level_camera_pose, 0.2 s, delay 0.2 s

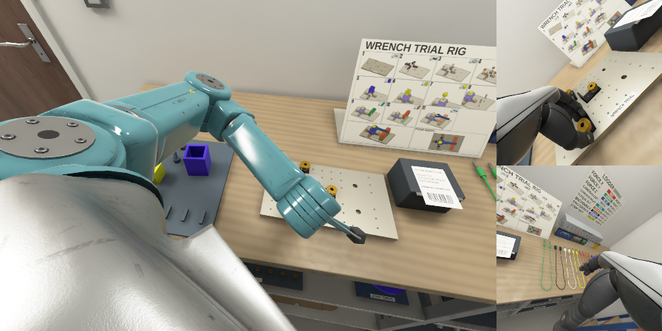R 548 173 21, 0 100 1, 76 0 64, 96, tips 15 -12 123, 21 106 124, 4 106 125. L 133 472 270, 2 100 5, -28 6 -96, 32, tips 15 -23 125, 24 -70 125, 7 -69 125. Base. Head 50 50. Camera 517, 0 76 65, 100 0 0
R637543255500600501576500564096t500500500i500500500m500500500 L533618318502600505472506404032t500500500i500500500m500500500 B500500500 E500500

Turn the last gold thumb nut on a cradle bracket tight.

L533619318501600505470505405020t500493499i500505500m500505500 E499500
